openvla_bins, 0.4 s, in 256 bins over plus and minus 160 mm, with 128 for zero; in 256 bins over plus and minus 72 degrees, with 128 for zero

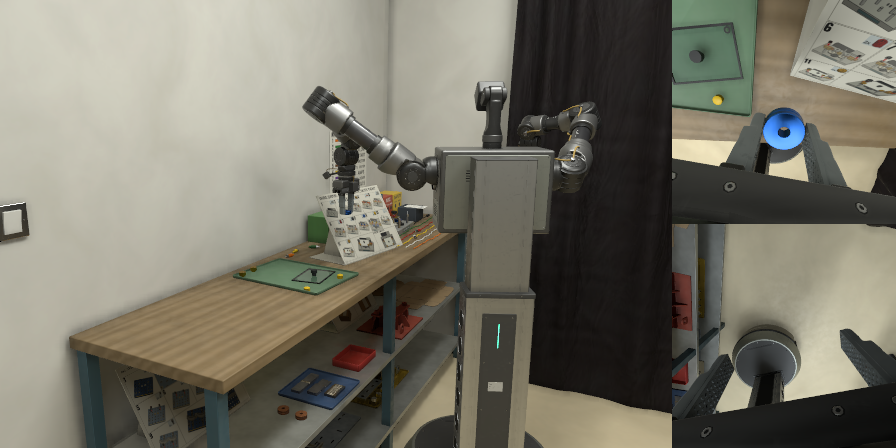R 816 -133 2367, 0 98 21, 100 1 -5, 110. L 41 -52 2132, 1 98 21, 62 -17 77, 39. Base. Camera 612, 0 -98 -20

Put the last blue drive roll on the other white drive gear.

128 128 128 128 128 128 255 129 128 129 128 128 128 68 202 120 105
